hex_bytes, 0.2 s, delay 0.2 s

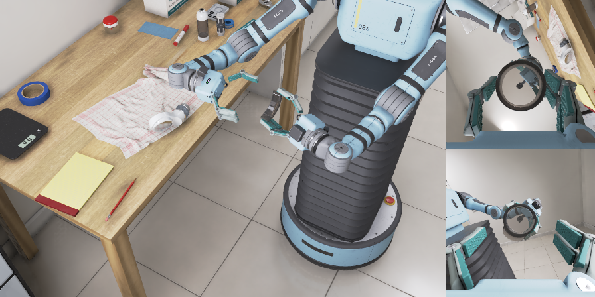R 47 908 1020, 86 -5 -50, -47 30 -83, 119. L 122 911 984, -62 -2 78, -37 89 -27, 85. Camera 1946, -2 74 68, 100 2 0

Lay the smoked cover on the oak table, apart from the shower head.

80080080080080080002F8008008008008008005F3
